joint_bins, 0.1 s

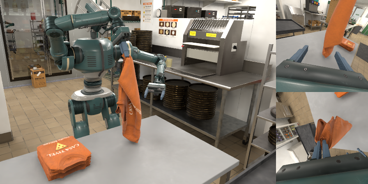R joints 129 19 -99 82 -81 85 -29, 539 -56 504, 50 1 -87, -87 -1 -50, 6. L joints 16 76 -42 122 137 -7 -74, 447 194 222, 63 -73 -26, -76 -66 0, 90. Torso joints 463. Base. Camera 1443 -591 675, -79 53 -32, 55 83 2

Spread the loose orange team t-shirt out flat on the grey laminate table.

128 128 128 128 128 128 128 18 128 128 128 128 128 128 128 208 128 128 128 128
